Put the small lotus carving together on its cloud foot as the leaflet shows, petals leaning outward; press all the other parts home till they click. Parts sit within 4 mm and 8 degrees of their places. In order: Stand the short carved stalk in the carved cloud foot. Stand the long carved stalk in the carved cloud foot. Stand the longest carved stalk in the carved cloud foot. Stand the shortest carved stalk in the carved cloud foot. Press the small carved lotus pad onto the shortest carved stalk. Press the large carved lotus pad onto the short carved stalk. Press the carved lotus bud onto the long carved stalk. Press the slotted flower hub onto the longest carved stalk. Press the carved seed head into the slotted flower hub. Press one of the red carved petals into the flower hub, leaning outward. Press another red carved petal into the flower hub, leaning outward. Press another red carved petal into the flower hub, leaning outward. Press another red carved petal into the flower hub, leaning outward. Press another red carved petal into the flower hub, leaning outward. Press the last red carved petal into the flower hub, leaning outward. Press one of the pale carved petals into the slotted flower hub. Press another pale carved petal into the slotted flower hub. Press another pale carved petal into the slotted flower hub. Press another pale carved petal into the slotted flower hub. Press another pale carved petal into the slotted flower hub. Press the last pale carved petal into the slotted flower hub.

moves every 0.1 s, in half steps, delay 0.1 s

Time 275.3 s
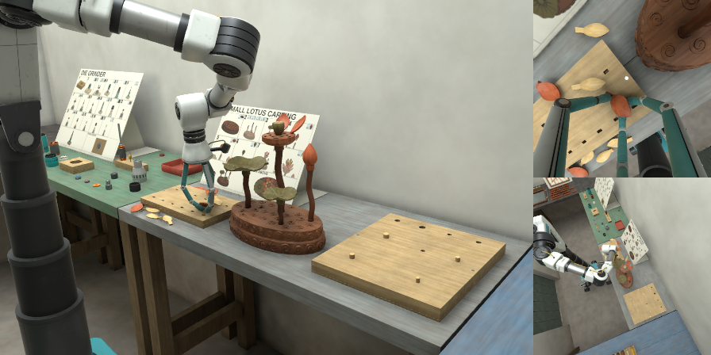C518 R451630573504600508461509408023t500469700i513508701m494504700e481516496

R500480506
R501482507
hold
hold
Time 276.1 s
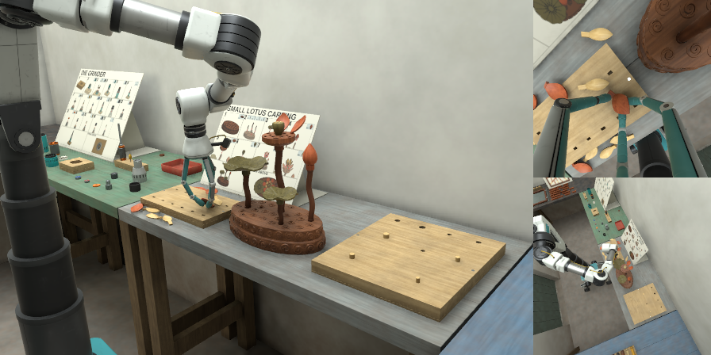C518 R452627574504600508461509408023t500470700i513508701m494504700e481515496

Rt500505500i493495499
Rt500505500i494497499
Rt500505500i495497500
Rt500505500
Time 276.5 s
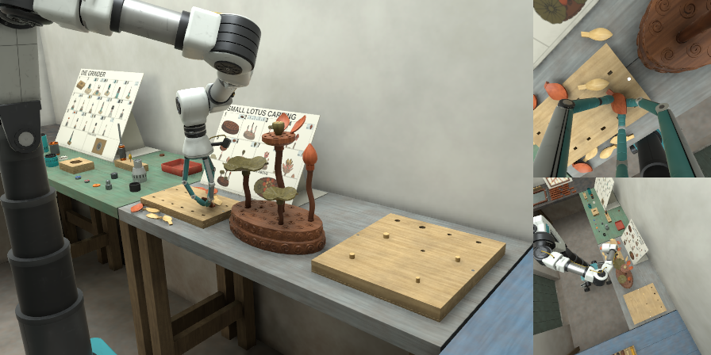C518 R452627574504600508461509408011t500476700i506504700m496502700e481515496

Rt500503499i495497498m506498498
R497498500t500507498i489493494m512494495
Rt500512496i482490491m519490491
Rt500512496i482491491
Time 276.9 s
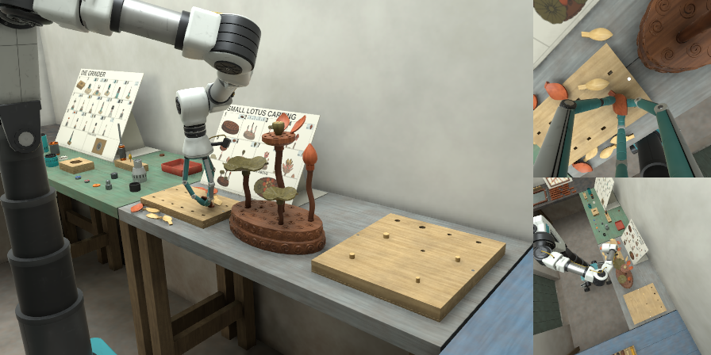C518 R451627574504600508461509408006t500480699i505501700m497500700e481515496

Rt500512496i481491491m519491491
Rt500510497
hold
hold
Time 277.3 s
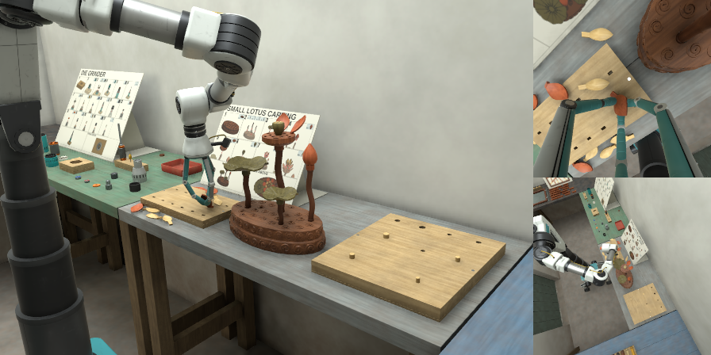C518 R451627574504600508461509408004t500482698i505501699m497499699e481515496

R497492500
R497484500e504486496
R497474500
R497468500
R496466501
